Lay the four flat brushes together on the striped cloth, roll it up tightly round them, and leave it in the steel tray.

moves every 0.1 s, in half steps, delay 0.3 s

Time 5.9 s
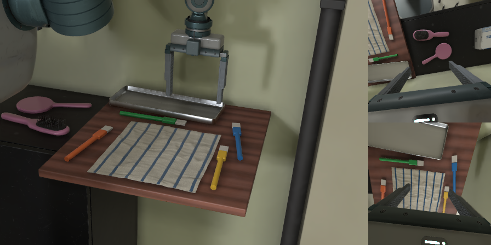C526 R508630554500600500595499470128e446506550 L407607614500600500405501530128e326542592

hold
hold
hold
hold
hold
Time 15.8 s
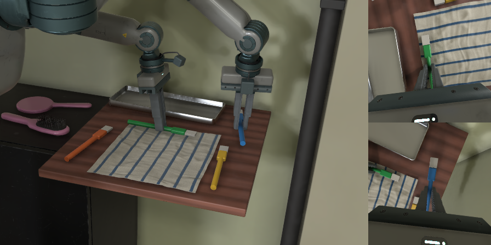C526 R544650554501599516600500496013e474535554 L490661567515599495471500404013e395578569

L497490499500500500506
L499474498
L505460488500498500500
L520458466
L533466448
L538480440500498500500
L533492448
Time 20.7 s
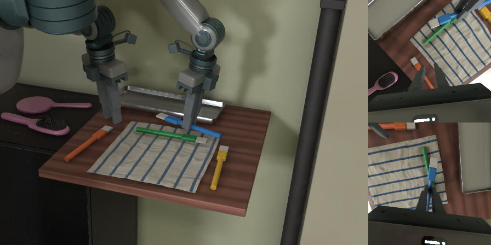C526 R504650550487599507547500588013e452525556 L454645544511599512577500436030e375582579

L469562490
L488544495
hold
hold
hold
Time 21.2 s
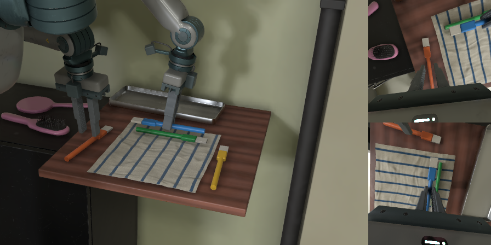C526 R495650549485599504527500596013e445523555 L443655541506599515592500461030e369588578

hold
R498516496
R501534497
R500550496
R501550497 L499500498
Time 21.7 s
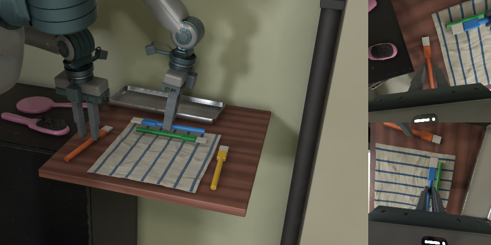C526 R495651549485599504527500596013e445523555 L443655541506599515592500461030e369588578

R499540498 L499508498499500498500
R499526498 L497520499
R499514498 L496528500
R499504498500502500510 L496530500
R499500498500502500504 L496522500
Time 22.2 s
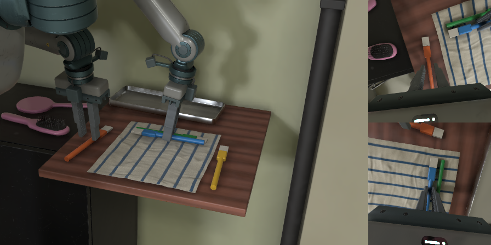C526 R495660549485599504527500596013e447531556 L443657541506599515592500461030e369589578

L497512499
L499504498500502500500
L499500498500502500480
L499498498
L499498498500500500500
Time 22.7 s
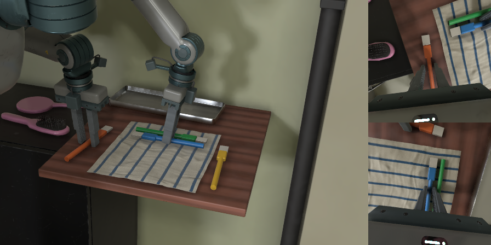C526 R495661549485599504527500596017e448531557 L442661541506599514592500461030e367591577

hold
R499496498
R499486498 L499498498500500500497
R499474498 L499494498500500500506
R499460498 L499472498
R498450496e494462494 L504446498500504500500
R503438494 L525430500500524500500
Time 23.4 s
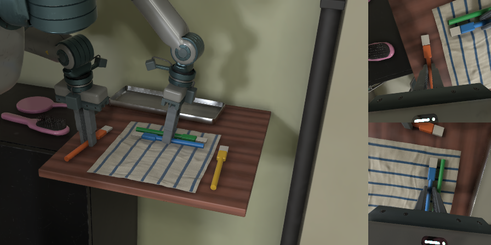C526 R495660549485599504527500596017e447530556 L442661541506599514592500461013e367591577

R513432486500504500500 L552430499500548500500
R534442467500522500500 L580450499500572500500
R554458449501546502500 L598472499500588500500
R566476438501570502500e581480494 L609490499499594498500
R571488434500584500505e587486493 L614498499501598497500
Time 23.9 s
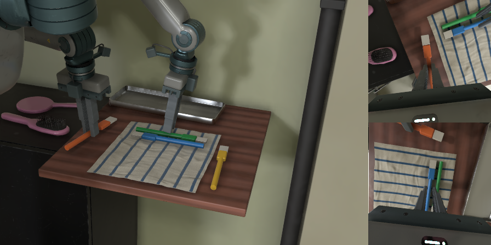C526 R496649548485599504529500596017e447521555 L447651541508599513585500447013e373583579

R569494435500592500500e593490490 L615502501501598497500
R568496433500594500500 L613502502501598497500
R569496435500594500500 L610502501501598497500
R570496432500594500500 L610500501501596497500
R571496434499596498500e561516491 L603500500501584497500
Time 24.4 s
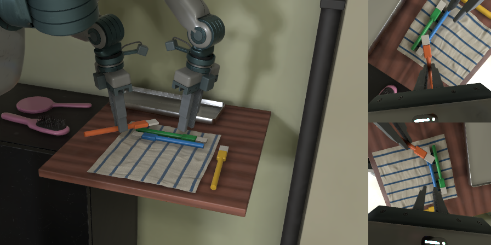C526 R509645537489599512571500570022e464518553 L469650541514599505536500407013e386574576

R569498435499596498500e552526492 L592500502501564497500
R565508436498592501500e539552501 L562498500501540497500
R561522441500584500500e546560497 L532498500
R547546456500558500500e538580502 L511496499
R527566471499532498500e514602508
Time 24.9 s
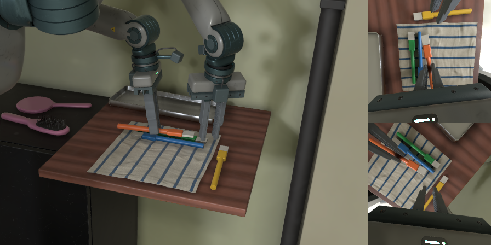C526 R524645524498599516599500512022e477521551 L490650542515599496479499402013e400571568

R512556484e497590511
hold
R499510498
hold
hold
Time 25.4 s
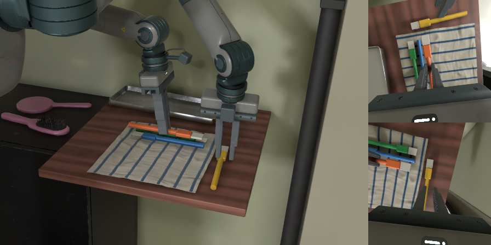C526 R531655517503599515598500480022e481536553 L493650542515599496473500404013e401571567

R497498499
L497508499
L498526501500502500500
L496542500
L497550499
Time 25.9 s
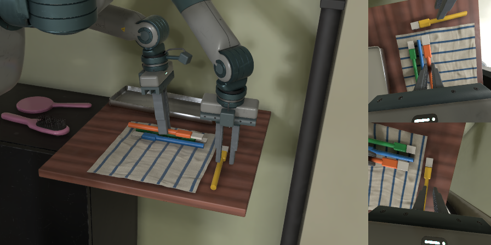C526 R531655517503599515598500480022e480537553 L493650542515599496474500404013e401571567

R494502501 L497546499
R484512504502502499500 L497534499
R481524506 L497520499
R482530505
R489528501 L497502499500500500510
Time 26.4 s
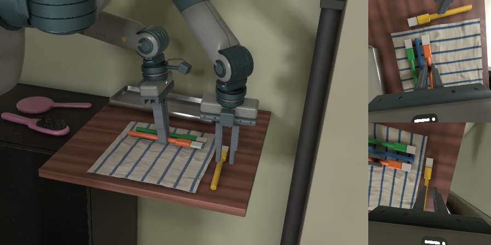C526 R531656517503599515598500480022e480538553 L493658542515599495473500404013e402576565

L497500499500500500504
hold
hold
R497498499500500500488
L497496499
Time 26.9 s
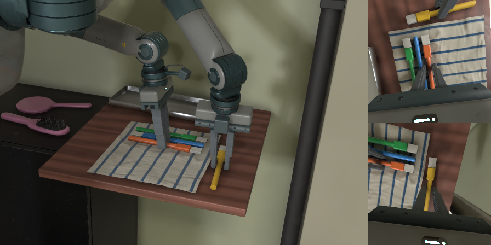C526 R529661518504599516598500479022e479542553 L493661542515599495473500404017e402577565

hold
hold
R499498498500500500497 L499492498
R499498498500500500497 L497482499
R497484499500500500506 L497468499
R497458499 L497454499
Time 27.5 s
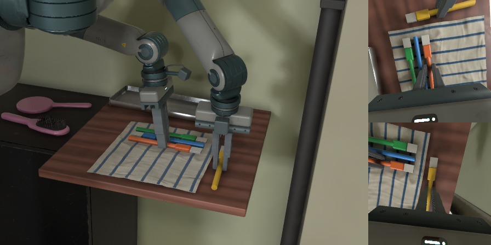C526 R529661518503599516598500479013e479542553 L493661542515599495473500404017e402576565

R487436505500484500500 L491438505
R469426510500458500500 L477424517
R447438520500430500500e446466509 L450426541502500504500
R430462527500412500500e428490515 L415444574503500510500
R433482528500420500500e448488508 L410466582504500511500
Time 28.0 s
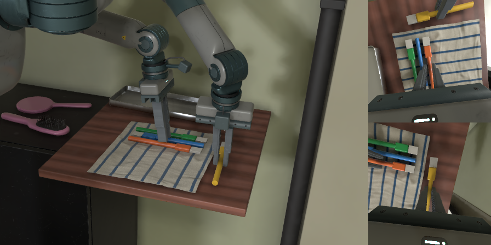C526 R528655518503599516598500483013e476536554 L492653543515599495473500404017e400571568

R453494519500448500500e484472500 L434482559
Re525446488 L467492527500500504500
Re551432481
Re562428475 L497498499501500502508
R482498505500480500500e545436478 L473496522502500504500
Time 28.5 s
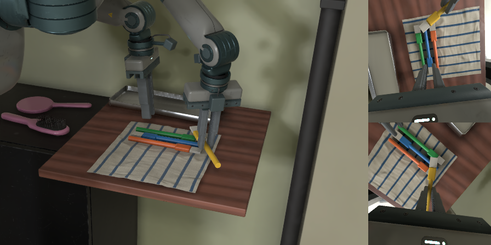C526 R517649523496599515595500530013e469531555 L479644555511599497473500404017e390565577

R453500519500450500500e498462492 L433492560502500508500
R428500531500422500500e448488508 L396490596502500512500
R413500537500408500500e414508518 L376490614504500516500
R409500539500402500500e399514519 L389504600503500514500
R411502538500402500500e399516515 L417528573
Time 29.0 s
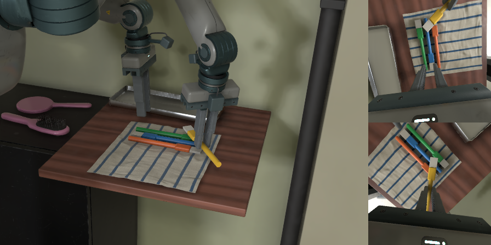C526 R514650524493599515590500545013e473520552 L474644560508600498473500404025e384563580

R416502535500410500500 L451536540
R420502533501424502500 L476528518
R436502524501446502500
R459500513
hold
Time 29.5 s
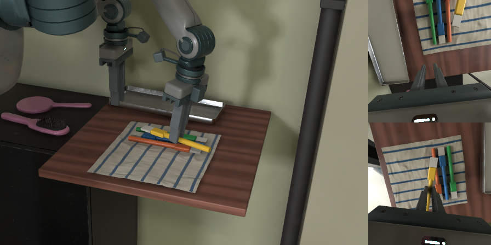C526 R497650532486599507544500590013e452522555 L456647577501600499473500404025e373563585

R494498501502496499500
hold
hold
L499498498
hold
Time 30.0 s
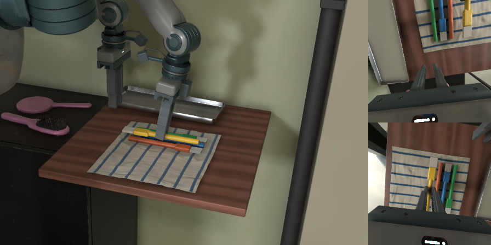C526 R491650535485599505527500596013e446523555 L456648577500600500473500404025e372564585

hold
R501500497 L501498497
hold
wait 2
R499500498 L499500498
R501516497
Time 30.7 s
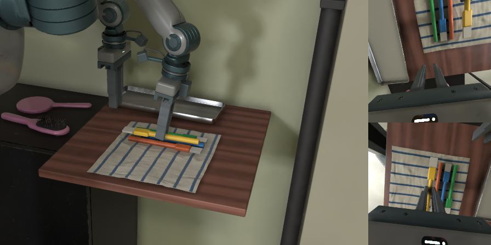C526 R491650535485599505527499596013e446523555 L456648577500600500473500404025e373564585

R501534497498500501500
R500548496 L499498498
R498550496e511542508
R498540496e512534505
R499526498e506524503
R499514498e504512503
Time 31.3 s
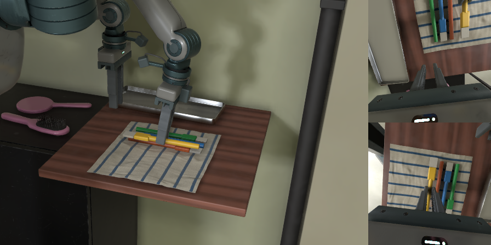C526 R491656535484599504527500596013e448529556 L456648577500600500473500404025e373564585

R499504498499500498510
R499500498499500498504
hold
hold
hold
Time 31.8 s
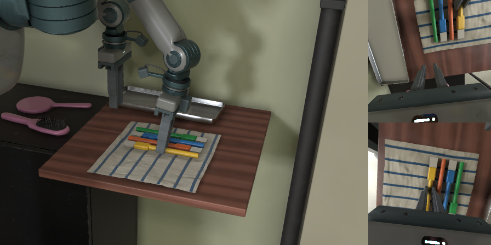C526 R491661535485599504527500596019e449532557 L456648577500600500473500404025e373564585

hold
R499496498
R497486499
R497474499
R499466507
R502464515500500500540
R507472530501500502540
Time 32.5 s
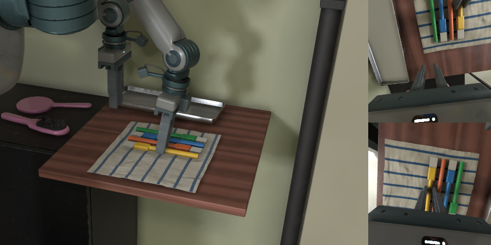C526 R491660535485599503527501596017e448530556 L456648577500600500473500404025e373564585

R510482543501500502540
R512492546500500500540
R511500544500500500540e504496500
R508508532502500499538
R505516522
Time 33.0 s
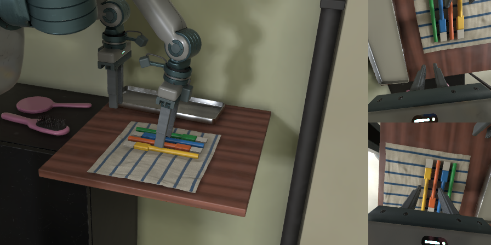C526 R492654540485599504527501596072e447526556 L456648577500600500473500404025e373564585

R502524508
R499528503
R499526498500500500500
R499520498500500500487
R500510500
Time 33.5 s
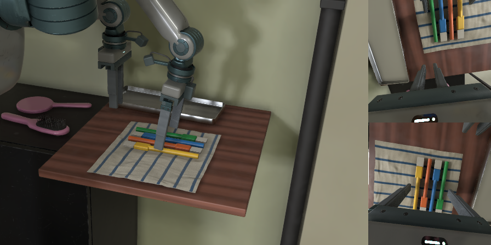C526 R494657545485599504527500596124e448528556 L456648577500600500473500404025e373564585

hold
hold
R498498496500500500485
hold
R498498496500500500484
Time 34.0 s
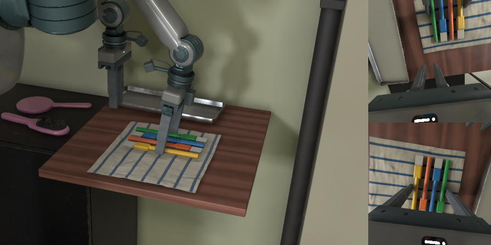C526 R494661546485599504527500596111e449530556 L456648577500600500473500404025e373564585

hold
R499498498500500500492
hold
hold
hold
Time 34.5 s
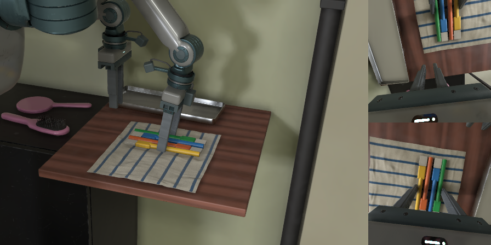C526 R494661546485599504527500596072e449530556 L456648577500600500473500404025e373564585

R499498498500500500512
R499496498
R497492499
R497482499
R497472499
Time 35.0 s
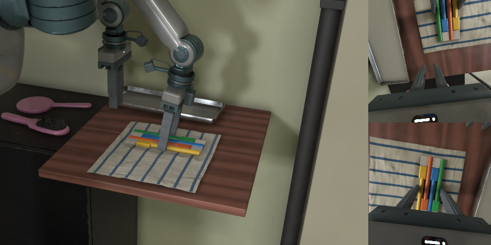C526 R494661546485599504527500596084e449530556 L456648577500600500473500404025e373564585

R499460498
R502448499 L501498497
R515436506501500497500e495452491 L517506493
R533432514500500496460e504452491 L539514488501500502500
R572452531497500490460e520476496 L567526481
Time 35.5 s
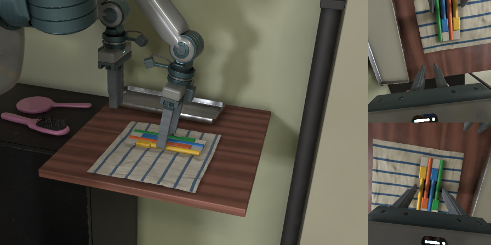C526 R494656546485599504527500596084e448526556 L456648577500600500473500404025e373564585

R608480548496500484460e538510502 L588534477
R634510556494500481481e548542508 L591536475
R637526557495500478500e553560509 L580530479502498499500
R607540546495500482500e546568509 L551520485
R569550530498500488500e538564507
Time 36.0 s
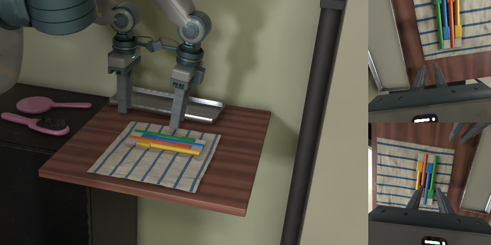C526 R506647551490600502527500596025e452522555 L467653574499600500473499404025e386567578

R533540514
R512524505
hold
hold
hold
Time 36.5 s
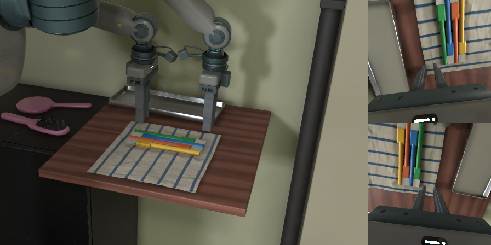C526 R523655559499600499527501596025e459532556 L475656572499600500474500404025e392569574

hold
R497506499 L496506497
R496516500501500497500 L496516497
R496524500 L496524497500502500500
R496526500 L497524499
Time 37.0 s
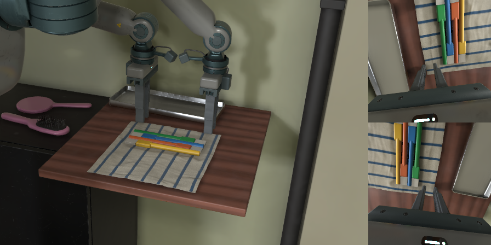C526 R524656559500600500527500596025e459533556 L475656572500600500474500404025e393569574

R497522499 L497520499
R497516499 L497516499
hold
R497502499
hold
